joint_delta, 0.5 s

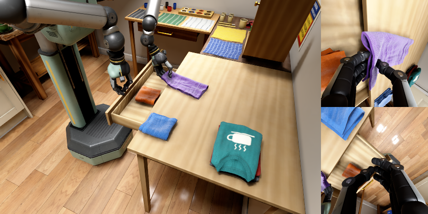R joints 124 42 -125 116 -69 17 -66, 482 -234 942, -1 0 -100, -71 -71 0, 0, tips 0 -8 144, 23 3 146, 0 6 148, -23 2 146. L joints 91 30 -109 111 -60 -41 -21, 588 90 837, 58 -6 -81, 81 -8 59, 3, tips 0 9 145, 23 -11 147, 0 -12 147, -23 -11 146. Torso joints 684. Base. Camera 905 -811 1508, -27 66 -70, 92 38 1

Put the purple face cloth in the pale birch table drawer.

Rt500502500i500500500m500496498r500500500 L578485558438398721484497t500498499i500500500m500507497r500500500 B500500500
